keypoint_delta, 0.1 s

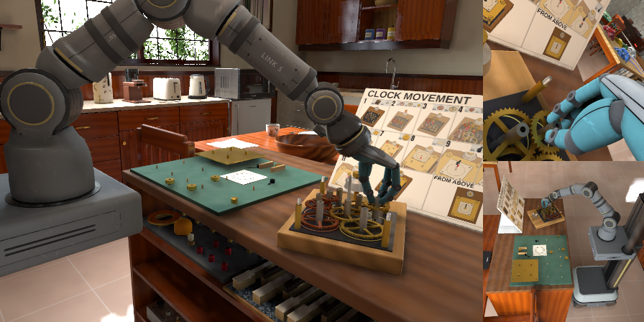R 262 240 636, 8 100 3, 100 -8 -1, 4, tips 12 30 104, 21 46 106, 5 46 105. Base. Camera 323, 0 26 97, 100 -1 0

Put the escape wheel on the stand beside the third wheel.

R500507500504500500495501500t502509497i498493497m500497498 B500500500
